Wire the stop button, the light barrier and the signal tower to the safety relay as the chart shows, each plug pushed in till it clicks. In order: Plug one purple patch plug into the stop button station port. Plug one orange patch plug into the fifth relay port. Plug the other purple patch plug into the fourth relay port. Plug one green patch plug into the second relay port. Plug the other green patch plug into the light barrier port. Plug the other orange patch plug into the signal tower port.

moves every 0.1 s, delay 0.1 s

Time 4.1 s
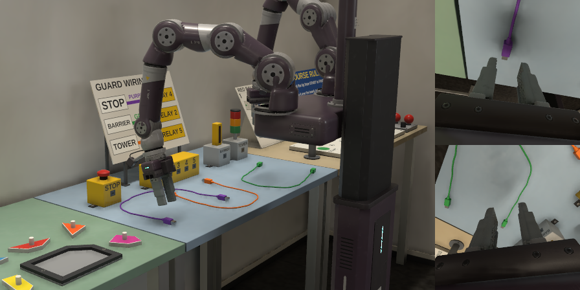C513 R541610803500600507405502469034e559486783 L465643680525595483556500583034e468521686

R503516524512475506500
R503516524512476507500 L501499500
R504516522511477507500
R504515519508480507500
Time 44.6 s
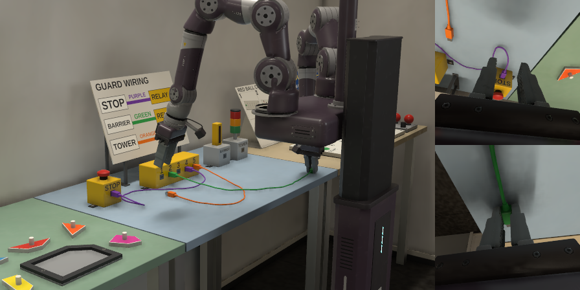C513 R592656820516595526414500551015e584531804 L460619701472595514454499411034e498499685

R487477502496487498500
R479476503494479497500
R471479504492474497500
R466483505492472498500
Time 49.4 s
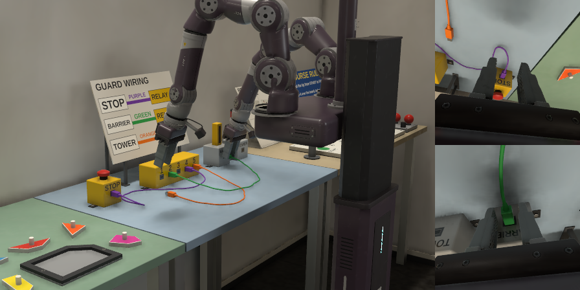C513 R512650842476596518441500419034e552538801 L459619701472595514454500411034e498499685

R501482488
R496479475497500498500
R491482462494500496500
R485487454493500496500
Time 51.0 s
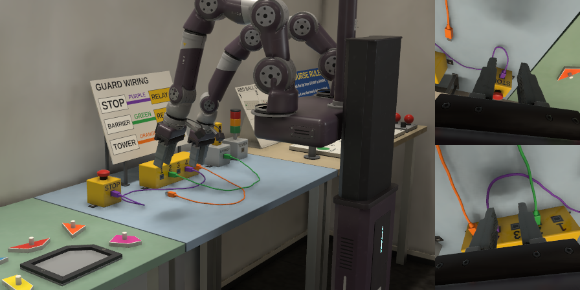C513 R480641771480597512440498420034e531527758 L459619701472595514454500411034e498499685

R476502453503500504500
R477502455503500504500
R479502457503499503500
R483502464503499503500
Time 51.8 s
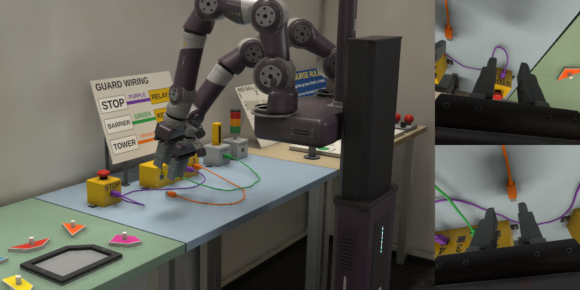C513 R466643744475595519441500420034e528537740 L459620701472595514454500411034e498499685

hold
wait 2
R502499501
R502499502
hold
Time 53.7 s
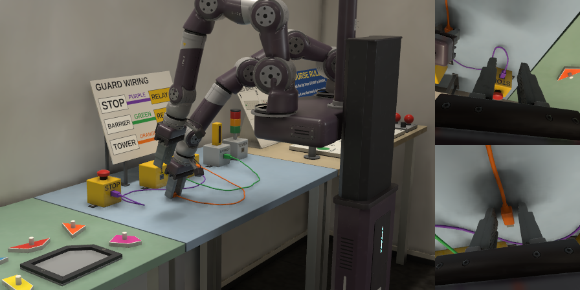C513 R464658742474595519441500419034e526552738 L459620701472595514454500411034e498499685

R501499500500500500466
hold
hold
hold
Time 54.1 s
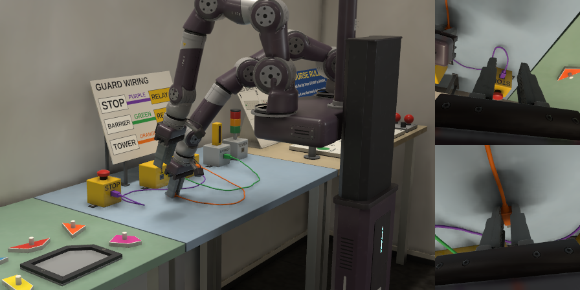C513 R464658742474595519441500420015e526552738 L459620701472595514454500411034e498499685

R502498501
R504490504
R507482509499500500500
R515478519497500498500
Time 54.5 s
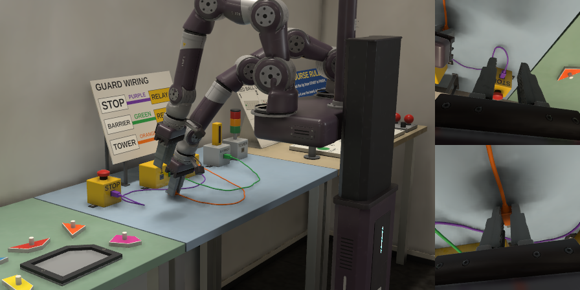C513 R465655744474595519441500419015e527548739 L459620701472595514454500411034e498499685

R523478529495500496500
R528481537494500496500
R531485541495500496500
R533488543496500496500
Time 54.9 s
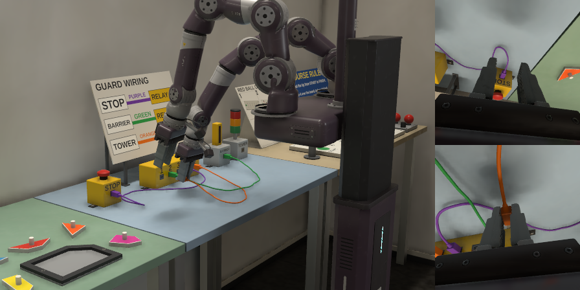C513 R476647758478597511441496419015e529533751 L459620701472595514454500411034e498499685

R533490544497500497500
R533492544498500498500
R533494545499500498500
R533495545499501498500
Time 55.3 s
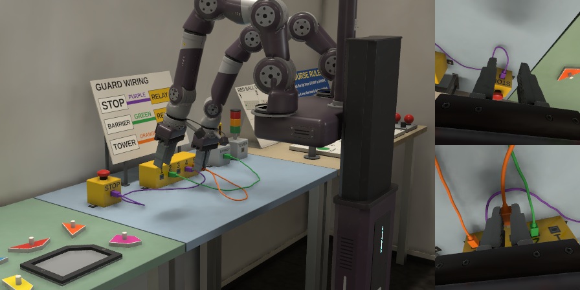C513 R489643777481598507441494419015e532525765 L459620701472595514454500411034e498499685

R533496545
R533496546500500499500
R533498546
R533498546501500500500
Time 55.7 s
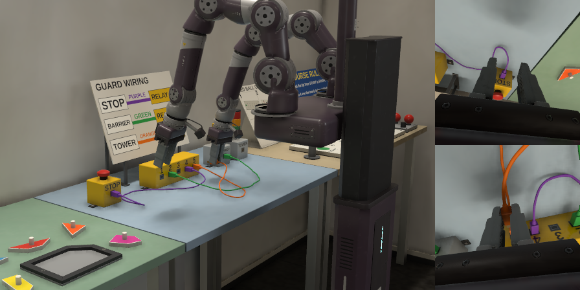C513 R502642796482598506441494420015e540522779 L459620701472595514454500411034e498499685

R533499547502500501500
R533500546503500501500
R533501546503500501500
R533501547503500501500
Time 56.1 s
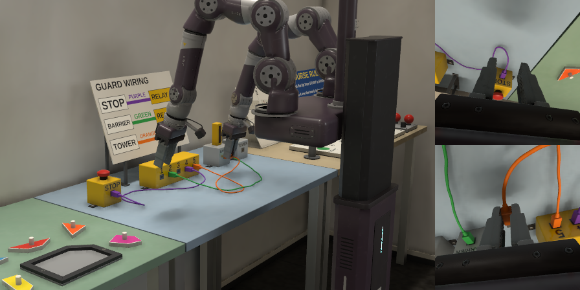C513 R515642816480598508441495419015e552524789 L459619701472595514454500411034e498499685

R532502547504500501500
R531503546504500501500
R531504546504500502500
R530505547504500502500
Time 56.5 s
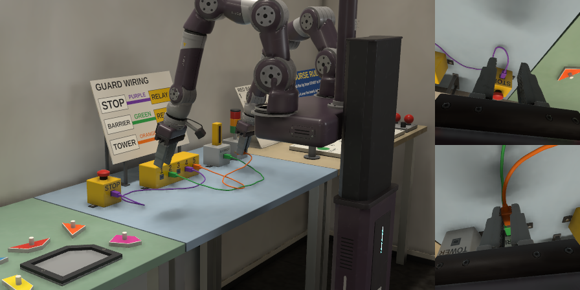C513 R527644836477597513441497419015e563529797 L459619701472595514454500411034e498499685

R529506547504500502500
R525508545505501502500
R521509542505501502500
R515509534
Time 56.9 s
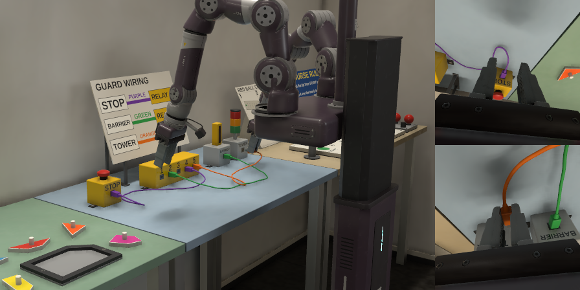C513 R537648855474595517441499419015e571538805 L460619701472595514454500411034e498499685

R510508525502500500500
R505504513
R502500504
hold
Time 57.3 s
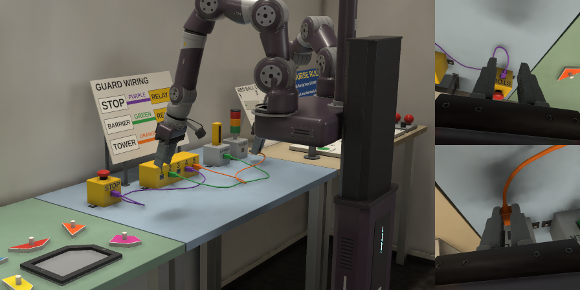C513 R540650862474595519441500419015e572543809 L460619701472595514454500411034e498499685

hold
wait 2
R500499499
R499499498
hold
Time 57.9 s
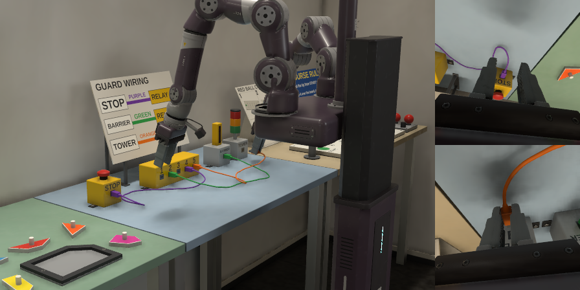C513 R539650862474595519441500419015e572543808 L460619701472595514454500411034e498499685

hold
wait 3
R497499503
R493499506
R491500506
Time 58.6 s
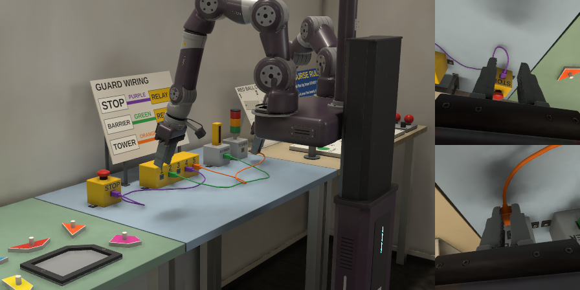C513 R538650863474595519441500419015e571543809 L460619701472595514454500411034e498499685

R491499506
R493499506
R494498505
R494498503
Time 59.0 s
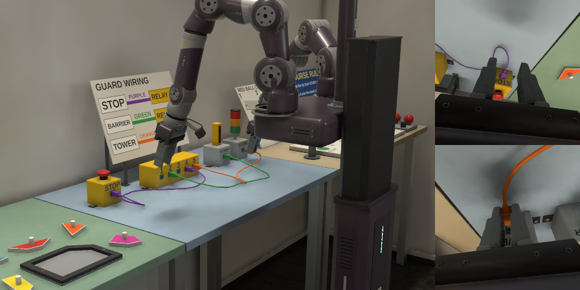C513 R535650865474595519441500419015e569545811 L459619701472595514454500411034e498499685

R494498503
R495499503
R494499504
R493498505
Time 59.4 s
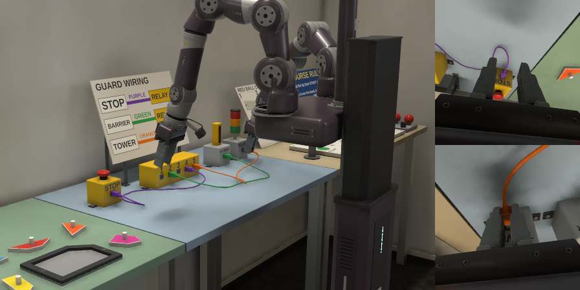C513 R532650867474595519441500419015e568547811 L460619701472595514454500411034e498499685

R492498506
R491498507
R490498508
hold
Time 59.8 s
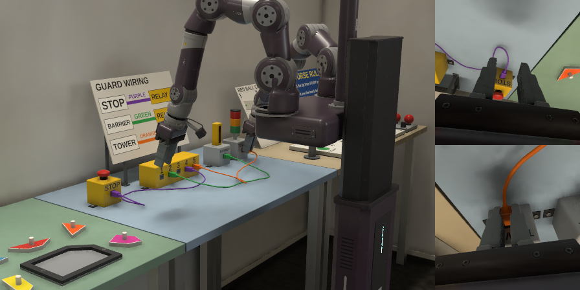C513 R530650868475595518441500419015e566548812 L460619701472595514454500411034e498499685

hold
R499499502
R503499499
R503498498
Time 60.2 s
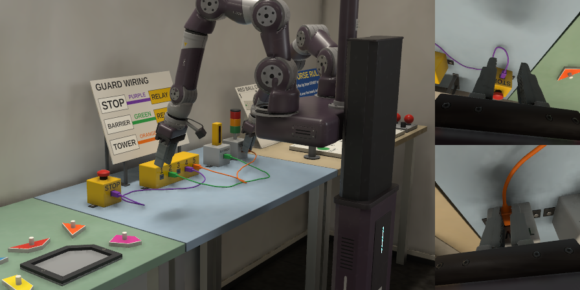C513 R530650868474595519441500419015e567548812 L459619701472595514454500411034e498499685

hold
R502498498
hold
R502498498500500500519
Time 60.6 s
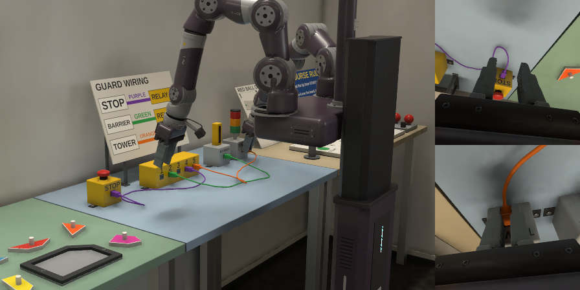C513 R530650868474595519441500419015e567547812 L459619701472595514454500411034e498499685

hold
hold
hold
R501498499
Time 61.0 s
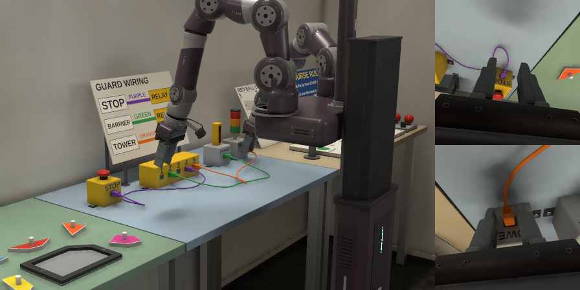C513 R531650868474595519441500419034e567547812 L460619701472595514454500411034e498499685

R502491497
R505481496
R509471493
R513465490500500500540 L501499499501500501540
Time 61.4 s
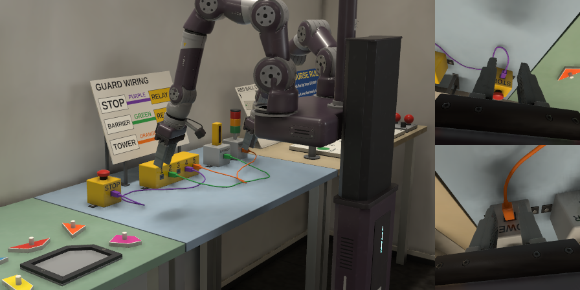C513 R533643867474595519441500419034e569539810 L459619701472595514454499411034e498499685

R516460488500500500540 L501499499501500501540
R517458486499500500540 L501499499500500500540
R518459486499500500527
R519465486 L500500499
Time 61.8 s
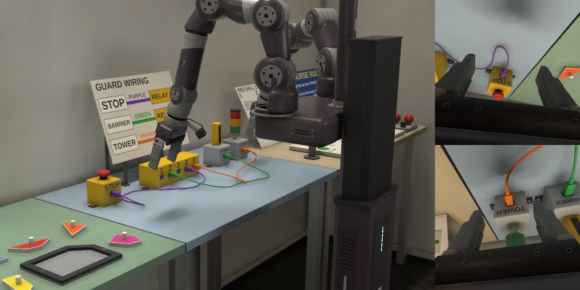C513 R540626862473594520441500419094e574523804 L460619701471595514454500411094e499499685

R519478485
R518490486
R511497491
hold
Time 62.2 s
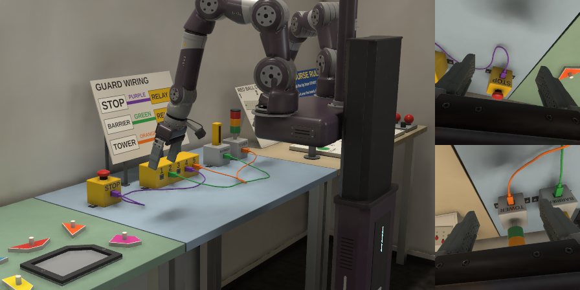C513 R546620857473594519441500419094e578516800 L459619701471595515454500411094e498499685

hold
hold
hold
hold
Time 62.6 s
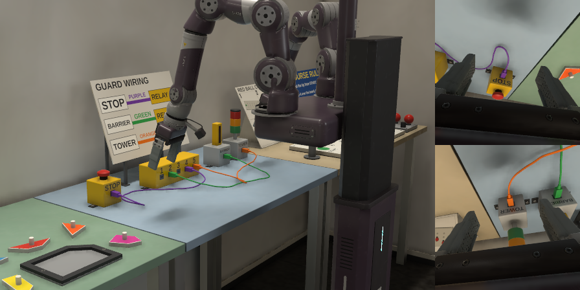C513 R546620857474595519441500419094e578516800 L459619701471595515454500411094e498499685

hold
R501499499
hold
hold
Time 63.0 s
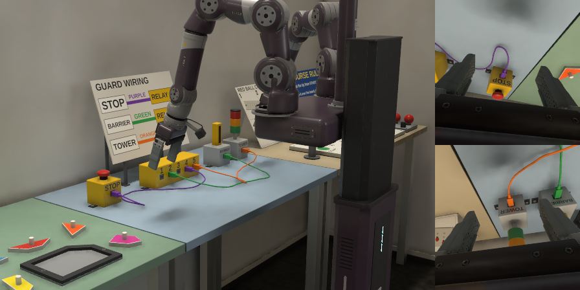C513 R547620857474595519441500419094e578516800 L459619701471595515454500411094e498499685

hold
hold
hold
hold
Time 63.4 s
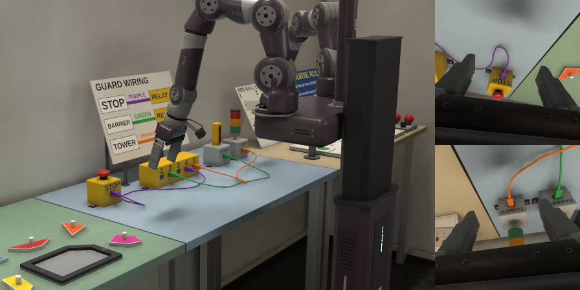C513 R547620857474595519441500419094e578516800 L459619701471595515454500411094e498499685

done
